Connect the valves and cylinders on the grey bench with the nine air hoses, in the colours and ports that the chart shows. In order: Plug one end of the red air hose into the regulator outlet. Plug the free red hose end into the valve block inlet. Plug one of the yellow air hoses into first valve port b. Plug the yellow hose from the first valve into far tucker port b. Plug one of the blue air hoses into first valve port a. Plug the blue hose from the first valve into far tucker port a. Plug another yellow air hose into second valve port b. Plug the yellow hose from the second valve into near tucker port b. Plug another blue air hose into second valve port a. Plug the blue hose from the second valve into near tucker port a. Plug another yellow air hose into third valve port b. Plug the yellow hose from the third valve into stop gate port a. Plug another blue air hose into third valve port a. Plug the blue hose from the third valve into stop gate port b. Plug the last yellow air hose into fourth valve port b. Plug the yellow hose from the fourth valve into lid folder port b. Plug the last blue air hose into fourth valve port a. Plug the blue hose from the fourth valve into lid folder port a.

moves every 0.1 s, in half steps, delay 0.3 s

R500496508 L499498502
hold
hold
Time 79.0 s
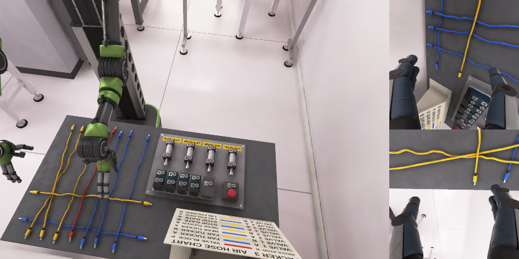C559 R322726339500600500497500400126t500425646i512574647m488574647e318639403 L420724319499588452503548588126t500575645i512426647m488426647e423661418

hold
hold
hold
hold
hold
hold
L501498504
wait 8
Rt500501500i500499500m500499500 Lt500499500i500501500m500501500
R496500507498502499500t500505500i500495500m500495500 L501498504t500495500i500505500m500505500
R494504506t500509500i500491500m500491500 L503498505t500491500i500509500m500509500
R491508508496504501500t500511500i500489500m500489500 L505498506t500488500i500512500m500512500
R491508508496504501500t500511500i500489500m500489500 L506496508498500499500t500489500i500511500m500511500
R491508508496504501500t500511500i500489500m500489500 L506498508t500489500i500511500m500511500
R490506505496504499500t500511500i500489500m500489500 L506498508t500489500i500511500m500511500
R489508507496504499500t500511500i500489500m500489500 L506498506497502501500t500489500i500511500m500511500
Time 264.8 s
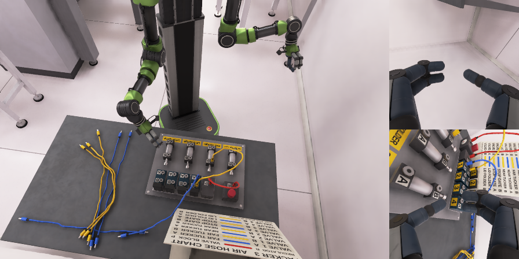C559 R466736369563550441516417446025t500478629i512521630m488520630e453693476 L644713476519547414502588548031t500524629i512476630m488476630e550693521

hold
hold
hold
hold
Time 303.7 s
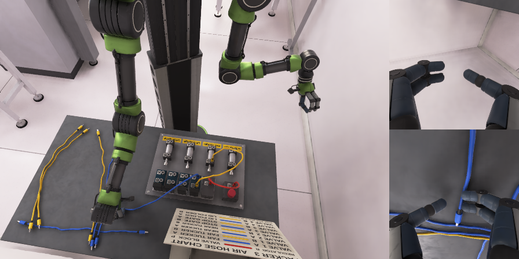C559 R423766304500600501518501402024t500479629i512520631m488520631e442679366 L640706400519547414502588548031t500524629i512476630m488476630e546686444

R480498490497510501500
R470500482497516501500
R470504482500516500500
R477508487500512500500
R487510494
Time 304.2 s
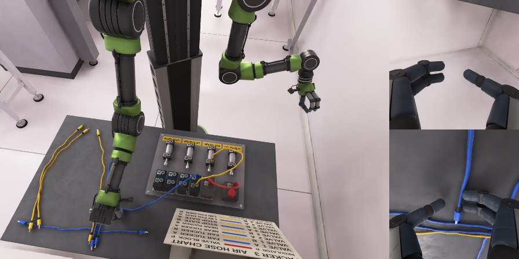C559 R420766303500600500514500401029t500476629i512523631m488522631e441679364 L640706400519547414502588548031t500524629i512476630m488476630e546686444

R496508499
R499506502
hold
Rt500504500i500496500m500496500
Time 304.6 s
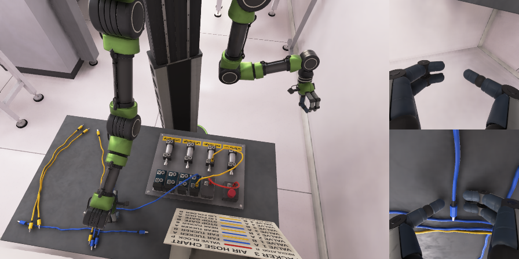C559 R417767301500600500508500400030t500476629i512523631m488523631e439677360 L640706399519547414502588548031t500524629i512476630m488476630e546686444

Ri500495500m500495500
Rt500504501i500495500m500495500
Rt500504501i500495500m500495500
Rt500504501i500495500m500495500
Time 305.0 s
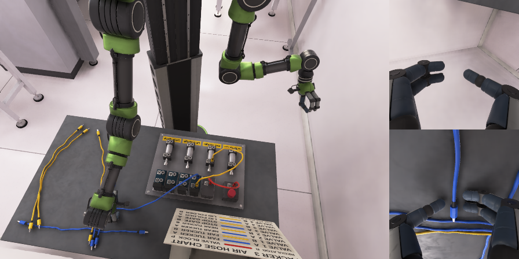C559 R417767301500600500508500400025t500478629i512521631m488520631e439677360 L640706400519547414502588548031t500524629i512476630m488476630e546686444

Rt500505500i500495500m500495500
Rt500505500i500495500m500495500
Rt500505500i500495500m500495500
Rt500504501i500495500m500495500
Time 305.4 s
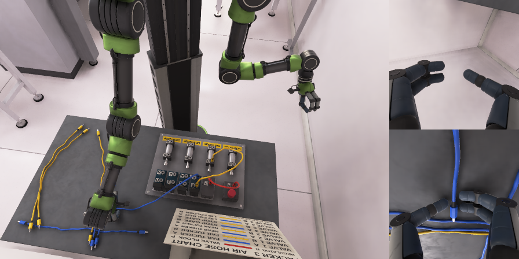C559 R417767301500600500508500400015t500483629i512515631m488515631e439677360 L640707400519547414502588548031t500524629i512476630m488476630e546686444

Rt500504501i500495500m500495500
Rt500499501i500495500m500500499
Rt500499500i500494500m500500499
Ri500494499
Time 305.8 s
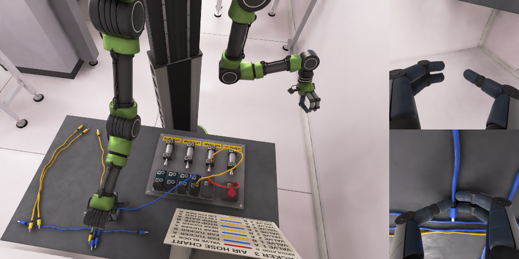C559 R417767301500600500508500400006t500488630i512510631m488510631e439677360 L640706400519547414502588548031t500524629i512476630m488476630e546686444

Ri500494499
Ri500493499
Rt500503499i500497498m500497499
R499498504t500510495i500493495m500492496
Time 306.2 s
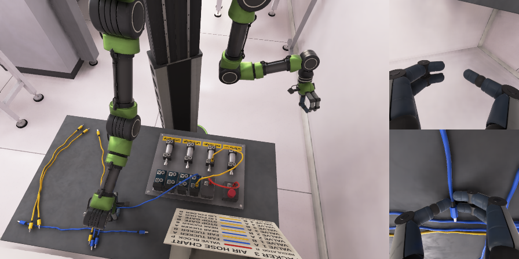C559 R417767301500600500509500400005t500487629i512506632m488511631e439676360 L640707400519547414502588548031t500524629i512476630m488476630e546686444

R499492504t500515490i500489491m500488493
R499484502498496499500t500516489i500488491m500488493
R499468502496472501500
R501456503491446501500i500488493
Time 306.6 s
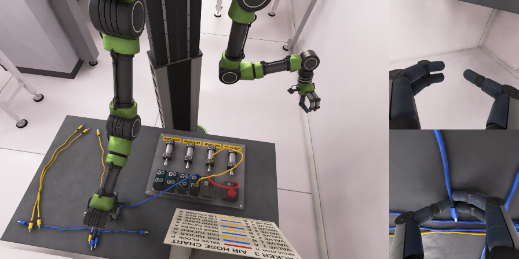C559 R417767301500600500508500400002t500488629i512505631m488509630e439677360 L640706400519547414502588548031t500524629i512476630m488476630e546686444

R503446505491428503500
R501444504491428503500
R501458504495448503500i500488492m500489494
R499476504
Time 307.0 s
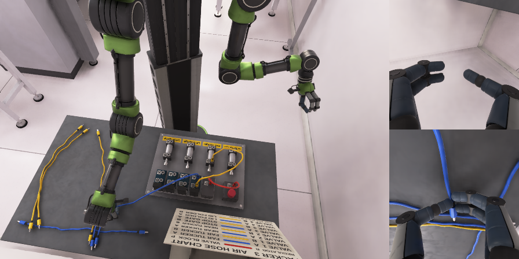C559 R417762301500600496530496405000t500490627i512505631m488509630e441680367 L640706399519547414502588548031t500524629i512476630m488476630e546686444

R499490502
R499498502500496500500
hold
hold
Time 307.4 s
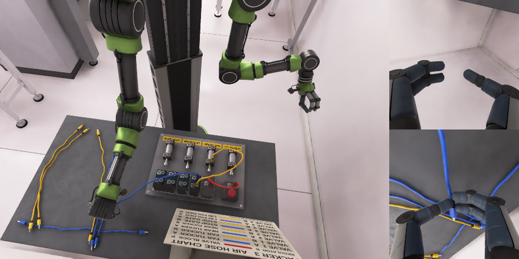C559 R417756301500600494551495414000t500490627i512505631m488508630e443682372 L640706400519547414502588548031t500524629i512476630m488476630e546686444

hold
R522496503488504490500
R547492504477510478500t500513492
R575482509469516465500
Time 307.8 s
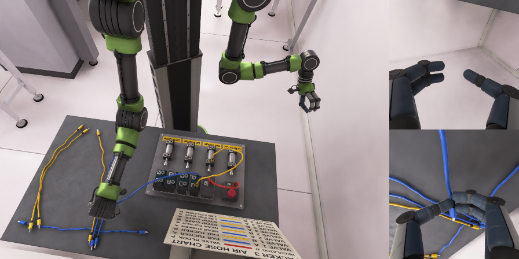C559 R417756301500600494552495415000t500490627i512505631m488508630e443682372 L640706400519547414502588548031t500524629i512476630m488476630e546686444

R590470513465518458500
R602458517464520453500
R605450518466522454500
R597450518471520458500i500487491
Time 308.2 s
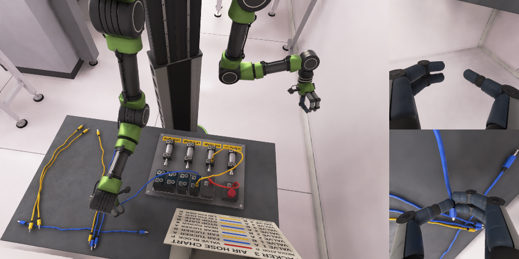C559 R427754301514597480544476413000t500490627i512505631m488509630e445684381 L640706399519547414502588548031t500524629i512476630m488476630e546686444

R581454515478516464500
R551470510485510474500
R525484506
R508494502
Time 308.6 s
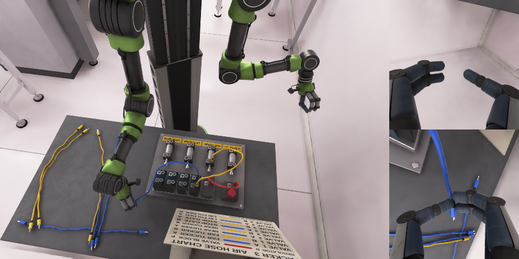C559 R444747304532587462526453416000t500491627i512505631m488509630e448686394 L640707400519547414502588548031t500524629i512476630m488476630e546686444

hold
hold
hold
hold
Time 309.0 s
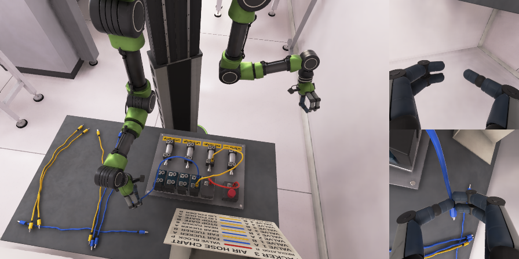C559 R447745304536583458521449417000t500491627i512505631m488509630e449686397 L640707400519547414502588548031t500524629i512476630m488476630e546686444

hold
B494499500
B482498500
B468497500
Ri500487491 B456495500
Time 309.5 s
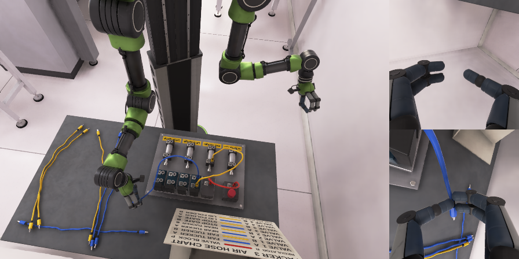C559 R447745304536583458521449417000t500491627i512505631m488509630e448686398 L640707400519547414502587548031t500524629i512476630m488476630e546686445

B447494501
L495496509 B439493501
B435493501
B433493500
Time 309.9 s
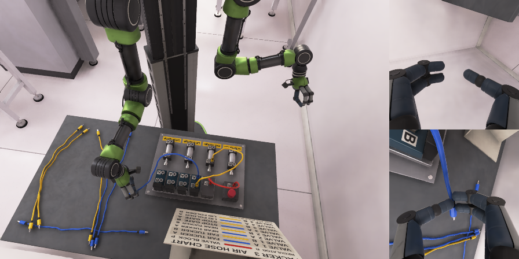C559 R439745319536583458521449417000t500491627i512505631m488509630e440686413 L632707414519547414502588548031t500524629i512476630m488476630e537686459

B434493500
B438493500
B445494501
B454495501
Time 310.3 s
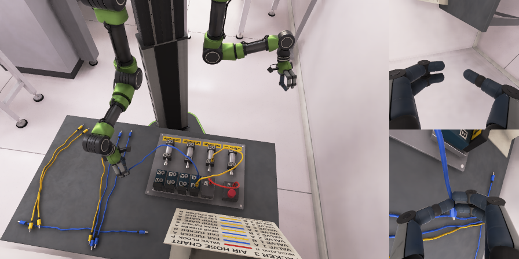C559 R425745343537583458521449417000t500491627i512505631m488509630e427686435 L618706439519547414502588548031t500524629i512476630m488476630e524686483

B465496501
B478497500
hold
hold
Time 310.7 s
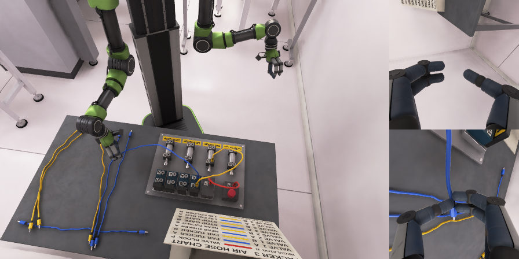C559 R415744360537583458521448417000t500491627i512505631m488509630e417686452 L608706457519547414502588548031t500524629i512476630m488476630e514686500

hold
hold
hold
hold
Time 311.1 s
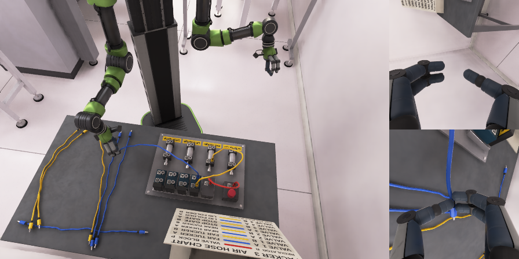C559 R415745361537583458521449417000t500491627i512505631m488509630e416686454 L608707457519547414502587548031t500524629i512476630m488476630e513686502

R496498505 L496498507
R499510502e501512498 L499510502e500512500
R501528498e501528498 L501530498e502528501
R501546498e500544500 L501546498e500544500
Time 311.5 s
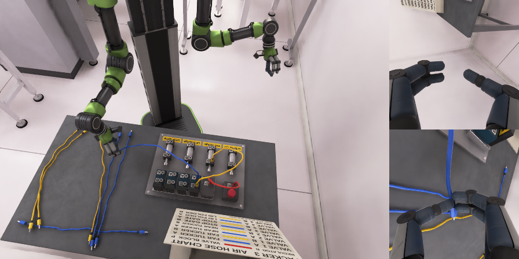C559 R415744362537583458521449417000t500491626i512505632m488509630e416686454 L607706458519547414502588548031t500524629i512476630m488476630e513686502

R500556500e500552500 L500556500e500552500
R499552502e500554500 L499552502e500554500
R499540504e500546500 L499540504e502546501
hold
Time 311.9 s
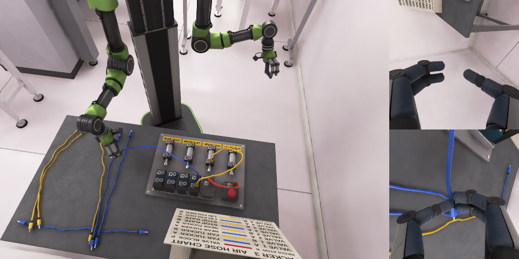C559 R415751361537583458521449417000t500491626i512505632m488509630e416692454 L608713457519547414502587548031t500524629i512476630m488476630e513692502

hold
hold
hold
hold
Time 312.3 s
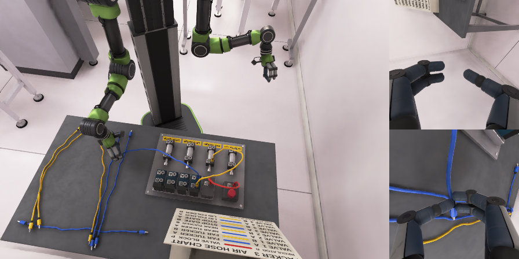C559 R415756361537583458521449417000t500491626i512505632m488509630e416697454 L608718458519547414502588548031t500524629i512476630m488476630e513697502

R521482507495502488500
R545464512493506477500
R576440519489510461500
R595424523486514450500
R606414529489514442500
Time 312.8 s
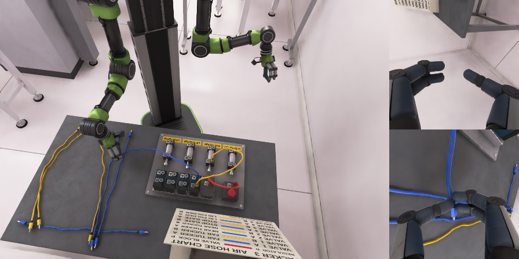C559 R417754362540581457518447417000t500491626i512505632m488509630e416697456 L608718458519547414502588548031t500524629i512476630m488476630e513697502

R613408529491512441500
R617412528496510440500
R624422526499508441500
R633442525503506444500
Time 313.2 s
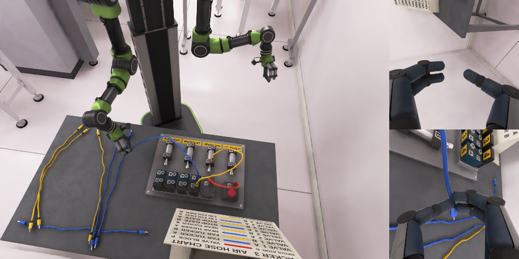C559 R434741365557564448495440420000t500491626i512505632m488509630e418697465 L608718458519547414502588548031t500524629i512476630m488476630e513697502

R642462523504506447500
R647478527506506447500
R649490534505508449500
R648496542505510449500
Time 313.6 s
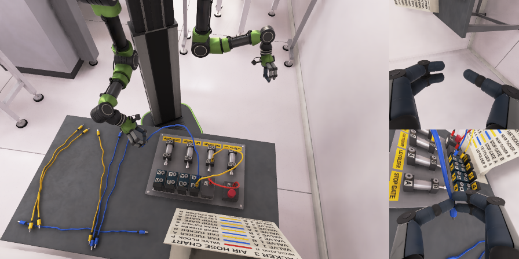C559 R455730369571545446474445421000t500491626i512505632m488509630e418696471 L608718458519547414502588548031t500524629i512476630m488476630e513697502

R646498550505510451500
R644498555507512452500
R642498557507512452500
R643496553509514452500
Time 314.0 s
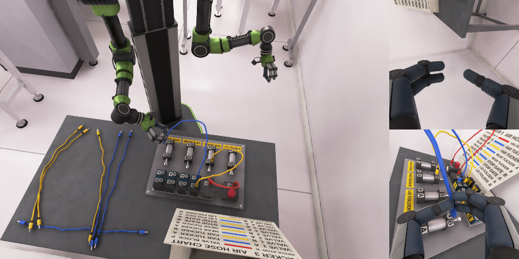C559 R480728375578526443456457421000t500491626i512505632m488509630e413695477 L608718458519547414502588548031t500524629i512476630m488476630e513697502

R645496545510514453500
R647498525511516457500
R646504502510518461500
R634518475510522469500
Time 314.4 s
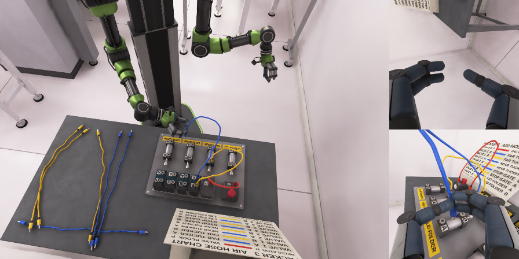C559 R503727383578508438441474423000t500491626i512505632m488509630e406695475 L608718458519547414502588548031t500524629i512476630m488476630e513697502

R615532454510522476500
R584542453507516485500
R552546462
R529548474501504496500
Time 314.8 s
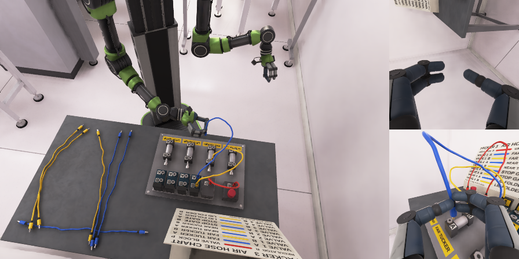C559 R525728381571498429429491430000t500491626i512505632m488509630e412697461 L608718458519547414502588548031t500524629i512476630m488476630e513697502

R516546482
R510532488
R504518495
hold
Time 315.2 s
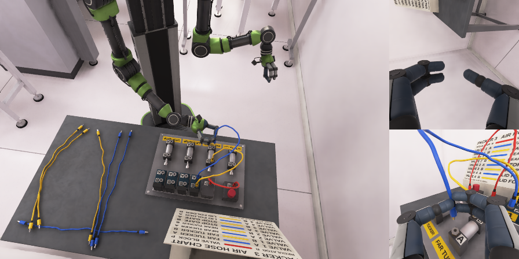C559 R532736375567496426426495433000t500491626i512505632m488509630e422697453 L608718458519547414502588548031t500524629i512476630m488476630e513697502

hold
hold
hold
hold
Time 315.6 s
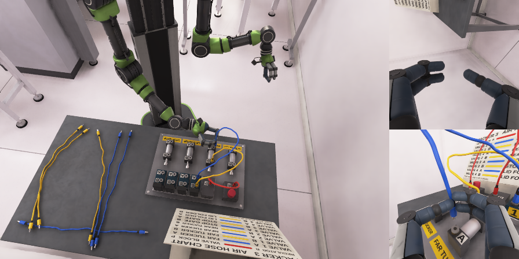C559 R533738374567496426426495433000t500491626i512505632m488509630e424697451 L608718458519547414502588548031t500524629i512476630m488476630e513697502

hold
R498500499
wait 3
R492504506512500508500
R485508508521500513500
R485512508521500513500
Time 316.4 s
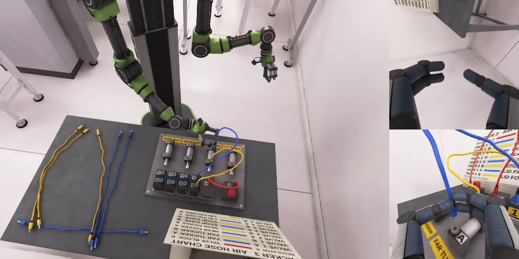C559 R533738374567496426426495433000t500491626i512505632m488509630e424697451 L608718458519547414502588548031t500524629i512476630m488476630e513697502

R488512505
R496512501
R501512498
R504510495
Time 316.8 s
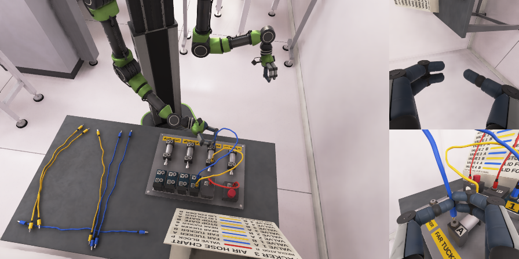C559 R531740375567507426426497432000t500491626i512505632m488509631e421697454 L608718458519547414502588548031t500524629i512476630m488476630e513697502

R504510495
R503508497 L497498501
R501508498
R497510501
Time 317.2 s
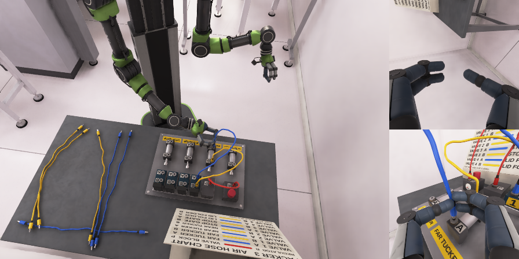C559 R531742374567508426426497432000t500491626i512505632m488509631e423697453 L608718458519547414502588548031t500524629i512476630m488476630e513697502

R495514503
R495518503
R497520503
R497518501
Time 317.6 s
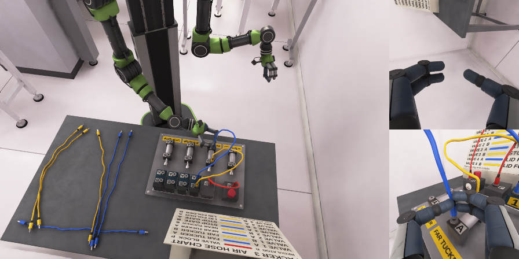C559 R532743374567508426426497432000t500491626i512505632m488509631e423697452 L608718458519547414502588548031t500524629i512476630m488476630e513697502

R495518503
R492520504
R492520504
R495518503
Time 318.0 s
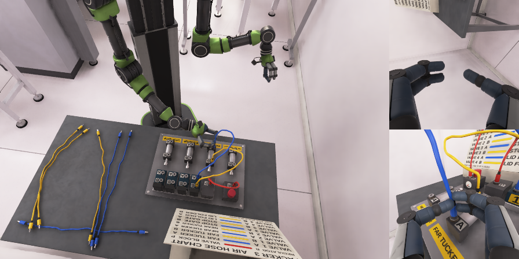C559 R532745374567507426426497432000t500491626i512505632m488509631e424697451 L608718458519547414502588548031t500524629i512476630m488476630e513697502

R496514501
R499514497
R499514496
R501514496
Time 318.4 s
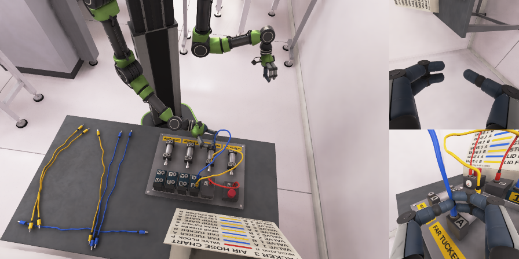C559 R532747375567507427426497432000t500491626i512505632m488509631e425697451 L608718458519547414502588548031t500524629i512476630m488476630e513697502

R499512496
R497512497
R496510499
hold
